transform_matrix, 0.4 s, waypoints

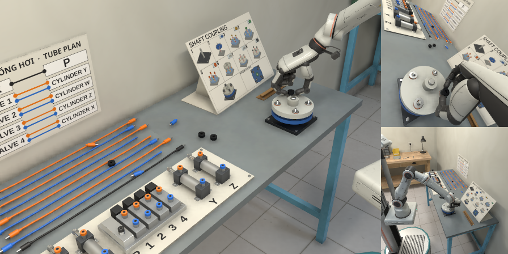R 615 52 79, 0 0 -100, 56 83 0, 15, tips 26 40 154, 26 90 156, 9 63 99, -14 59 88, -31 59 79. Base. Camera -411 1036 880, 73 -39 -56, -50 -87 -4
matrix: -0.831 0.557 0.002 0.615 0.557 0.831 0.004 0.052 0.001 0.004 -1.000 0.079; gripper: 0.015; thumb: 0.026 0.040 0.154; index: 0.026 0.090 0.156; middle: 0.009 0.063 0.099; ring: -0.014 0.059 0.088; little: -0.031 0.059 0.079
base: 0.000 0.000 0.000

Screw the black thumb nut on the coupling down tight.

matrix: -0.830 0.557 0.002 0.616 0.557 0.830 0.003 0.051 0.000 0.004 -1.000 0.079; gripper: 0.003; thumb: 0.010 0.049 0.154; index: 0.040 0.080 0.155; ring: -0.014 0.059 0.087; little: -0.030 0.059 0.078
